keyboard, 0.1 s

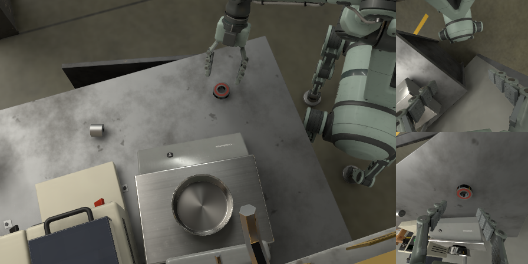R 66 1084 556, -15 86 -49, 95 -1 -31, 75. L 514 868 321, 0 100 0, 95 0 -31, 116. Camera 1169, -1 94 33, 100 1 0

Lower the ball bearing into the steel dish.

R> a1 f9 s2
